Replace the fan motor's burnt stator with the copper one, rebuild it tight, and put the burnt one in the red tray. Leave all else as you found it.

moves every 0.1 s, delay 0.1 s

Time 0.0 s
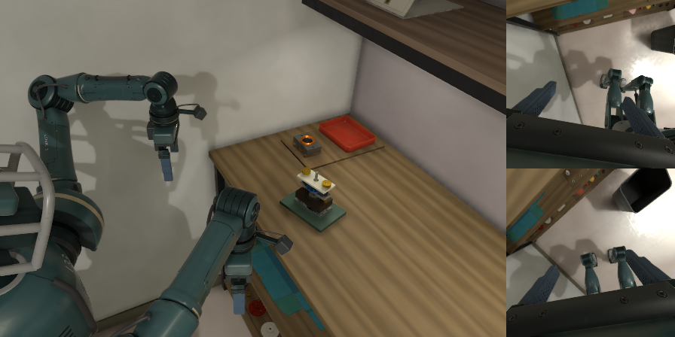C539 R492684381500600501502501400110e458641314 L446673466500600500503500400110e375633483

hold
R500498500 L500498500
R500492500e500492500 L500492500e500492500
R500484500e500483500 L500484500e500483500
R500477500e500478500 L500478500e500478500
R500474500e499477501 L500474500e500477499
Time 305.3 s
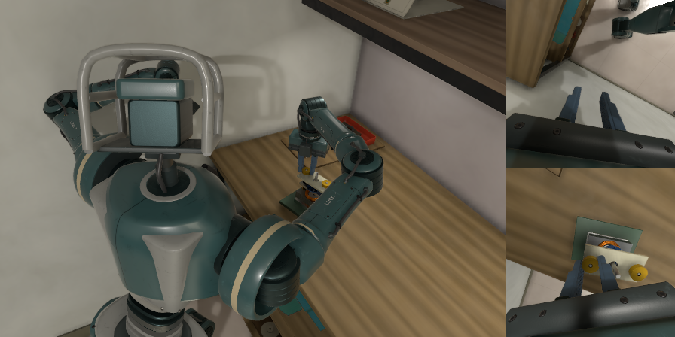C539 R539705499500600501587501450025e557647425 L442685509499600500425500434032e372653500

R500500500500555501500
R500500500500555501500
R500500500500555501500
R500500500500556500500e499494499
R500500500500556500500
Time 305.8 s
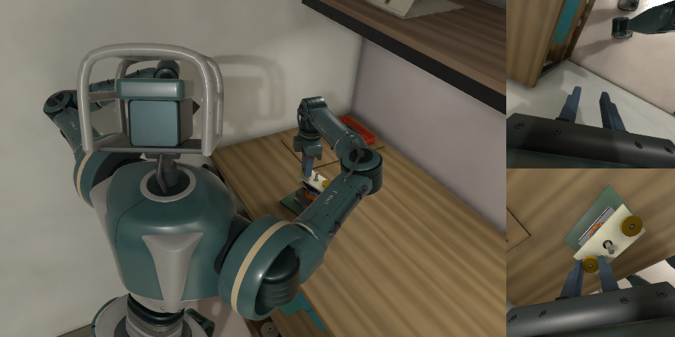C539 R539705499499600501502501400025e557646425 L442685509499600500425500434032e372653500

R500500500500555500500
R500500500500555500500
R500500500500555500500
R500500500500555500500
R500500500500555500500
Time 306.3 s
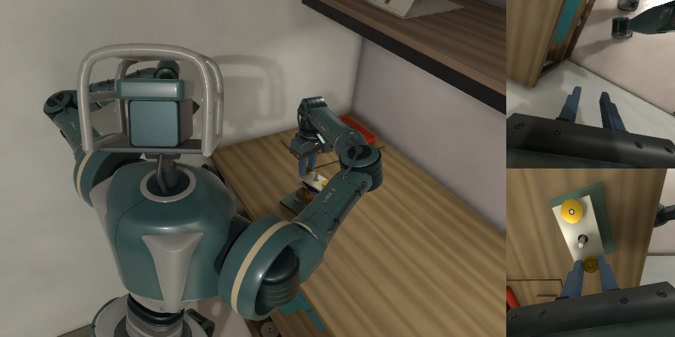C539 R539705499499600501415500447025e556644425 L442685509499600500425500434032e372653500

R500500500500553500500
R500500500500544500500
R500500500500534500500
R500500500500529500500e499495499
R500500500500528500500
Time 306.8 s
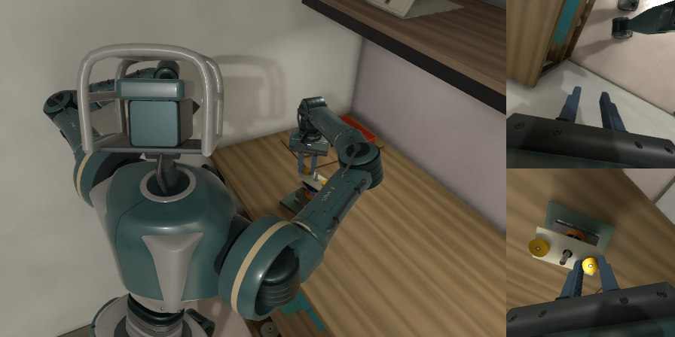C539 R539705499499600501405499531025e556642425 L442685509499600500425500434032e372653500

R500500500500527500500
R500500500500527500500
R500500500500528500500
R500500500500528500500
R500500500500528500500
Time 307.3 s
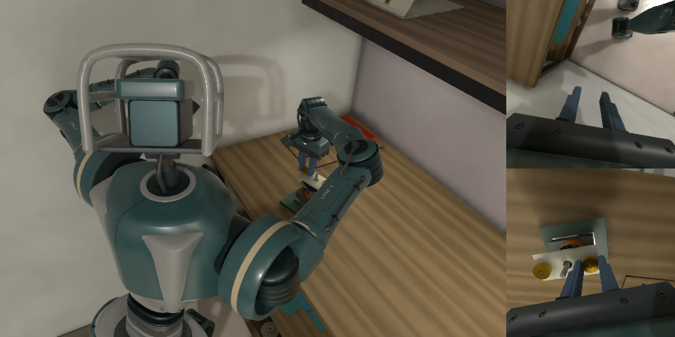C539 R539705499500600501432499574024e555641425 L442685509499600500425500434032e372653500

R500500500500527500500
R500500500500521500500
R500500500500514500500
R500500500500510500500
R500500500500510500500
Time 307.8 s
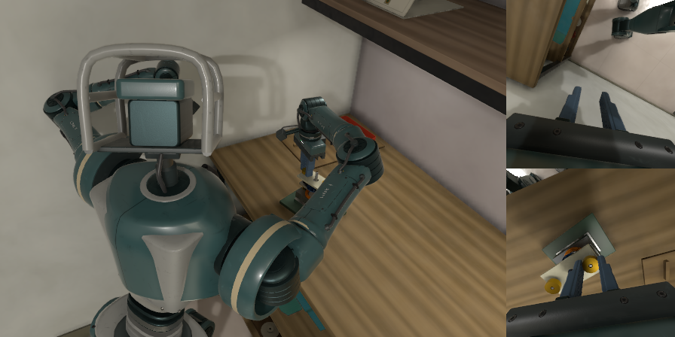C539 R539705499500600501467499594024e555640425 L442685509499600500425500434032e372653500

R501500500500511500500
R500500500500497500500
hold
hold
R500500500500499500500
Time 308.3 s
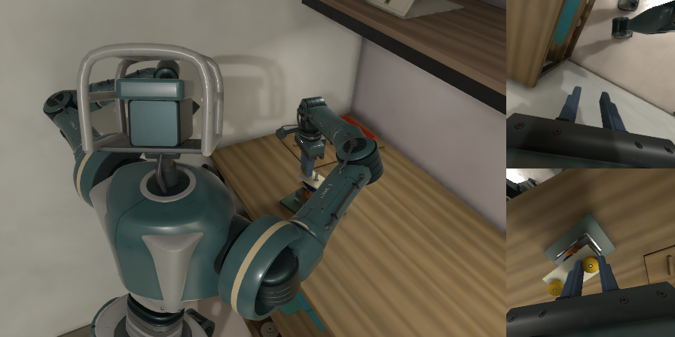C539 R539705499500600501472499596024e555640425 L442685509499600500425500434032e372653500

hold
R500500500500499500518
hold
hold
hold
hold
